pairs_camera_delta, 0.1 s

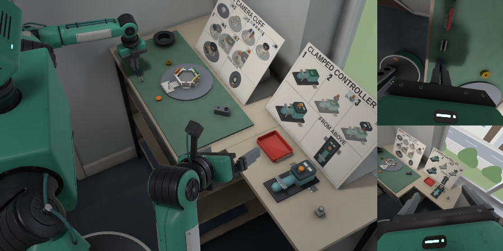R 91 60 877, 56 -23 79, 81 -2 -58, 110. L -226 -249 1699, 4 65 76, 89 -37 26, 4. Base. Camera 2023, -4 -65 -76

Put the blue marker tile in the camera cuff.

R: position x=+0 y=+0 z=+0 rotation rx=+0.1 ry=+0.0 rz=+0.0 | L: position x=+1 y=-13 z=-16 rotation rx=+0.1 ry=+2.2 rz=+2.7 grip=-4 | base forward=+0 left=+0 turn_left=+0.0
